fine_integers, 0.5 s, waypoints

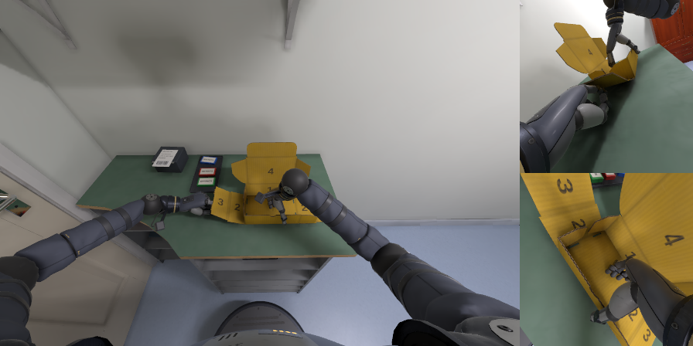R 459 -83 882, -29 -12 -95, 88 36 -31, 84, tips 15 -3 124, 21 96 125, 4 96 125, -13 96 122, -27 97 106. L 490 168 840, -1 -51 -86, -39 80 -46, 0, tips 33 -78 95, 28 -107 122, 6 -40 64, -10 -38 59, -22 -37 54. Base. Head -2 47. Camera 126 -2 1462, 68 -3 -73, -4 -100 0
45876,-8307,88197,-16435,-24403,3937,8364,1511,-258,12428,2110,9583,12500,414,9628,12505,-1252,9649,12153,-2743,9694,10607,49014,16834,84014,5780,-28644,7732,0,3261,-7789,9475,2816,-10741,12250,554,-3999,6404,-979,-3777,5876,-2201,-3719,5404,0,0,0,-405,8215

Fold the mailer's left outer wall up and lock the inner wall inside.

45547,-8643,86923,-16214,-24055,4513,8904,1462,-93,12472,2105,9612,12476,310,10875,12598,-1255,9683,12153,-2735,9705,10660,50091,11558,86552,3604,-28374,11067,0,3269,-7780,9479,2876,-10652,12285,552,-4001,6396,-978,-3763,5850,-2137,-3749,5446,7,-1,-2,-413,8215
